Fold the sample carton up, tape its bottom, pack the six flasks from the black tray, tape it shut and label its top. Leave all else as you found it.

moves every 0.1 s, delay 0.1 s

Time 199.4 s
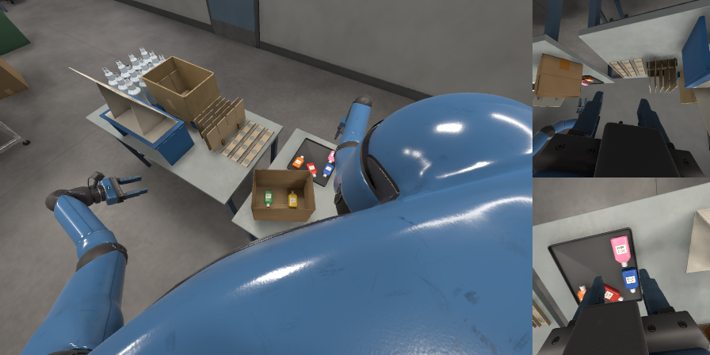C562 R601688407500600500584500446056e568620335 L367671335562557554442486580056e394626256 E470562

R500521500e500521500 L500521500e500521500
R500526500e501520501 L500525500e499520500
R500525500e501519501 L500525500e499519500
R500521500e500519500 L500521500e500520500
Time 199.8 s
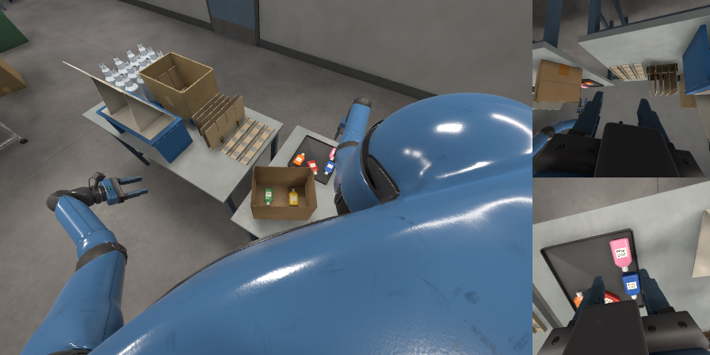C562 R601689407500600500584500446056e568620335 L367673335562557554443486581056e394626256 E470562

R500518500e500520500 L500518499e500520500
R500517500e500520500 L500518499e500520500
R500518500e500520500 L500519500e500520500
R500520500e500520500 L500519500e500520500
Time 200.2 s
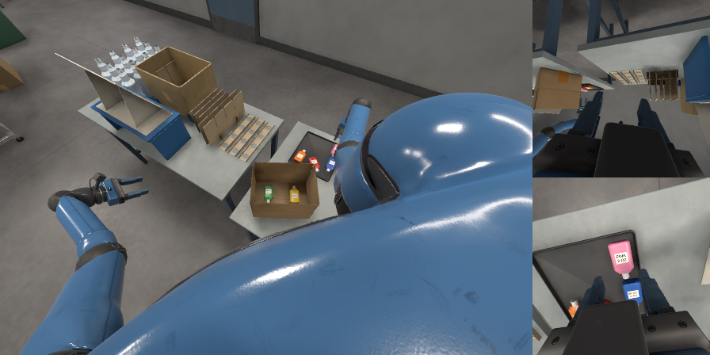C562 R601689407500600500584500446056e568620335 L367673335562557554442486581056e394626256 E470562

R500520500e500520500 L500519500e500520500
R500517500e500520500 L500517500e500521500
R500511499e500520499 L500512500e501521499
R500505499e500511499 Le501512499
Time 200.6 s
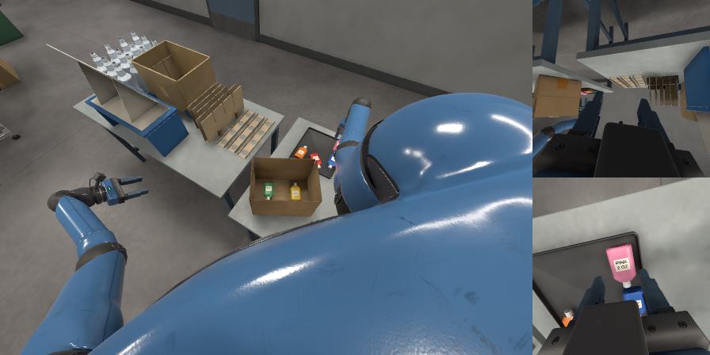C562 R601688407500600500584500446056e567620335 L367672335562557554442486580056e394626256 E470562

hold
hold
hold
hold
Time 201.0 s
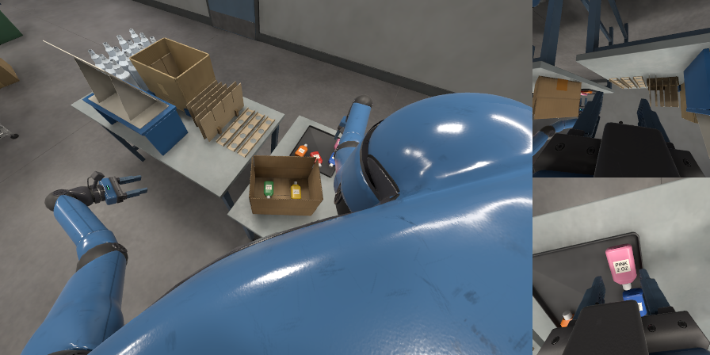C562 R601687407500600500584500446056e567619335 L367671335562557554442486580056e394625256 E470562

R500511500500499500500 L500501500
R500521500500498501500
R500525500
R501523500
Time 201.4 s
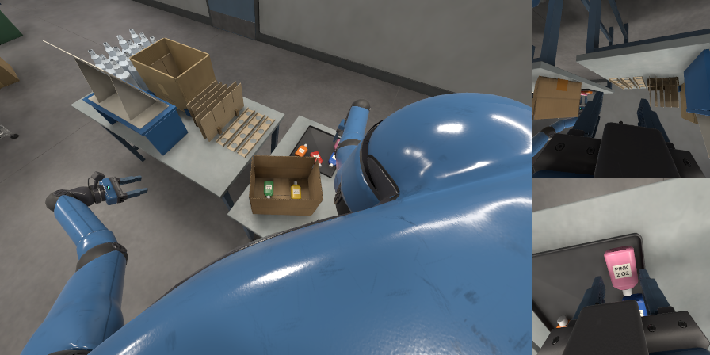C562 R601695407499600500585500447056e569617337 L367671335562557554442486581056e394625256 E470562

R500514499
hold
R500500500
hold
